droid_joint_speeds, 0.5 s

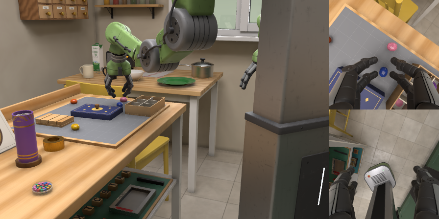R joints 16 -37 62 94 110 162 -153, 366 -272 105, 4 2 -100, -40 -91 -3, 126, tips 18 -74 147, 18 74 147, -18 74 147, -18 -74 147. L joints 7 4 47 54 153 104 -139, 630 238 70, 33 -6 -94, -17 -99 0, 28, tips 18 22 146, 18 -22 147, -18 -22 146, -18 21 147. Torso joints 763. Base. Camera -620 578 377, 88 -38 -29, -40 -92 0

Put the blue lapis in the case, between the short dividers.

[0.00, 0.00, 0.00, 0.00, 0.00, 0.00, 0.00, 0.00, 0.000, 0.000, 0.000, 0.000, 0.000, 0.000, 0.000, 0.000, 0.000, 0.000, 0.000, 0.000, 0.00, 0.04, -0.14, -0.04, 0.07, -0.19, 0.13, 0.75, 0.000, 0.003, 0.000, 0.000, -0.004, 0.000, 0.000, -0.004, 0.000, 0.000, 0.004, 0.000, 0.000, 0.000, 0.000, 0.000]
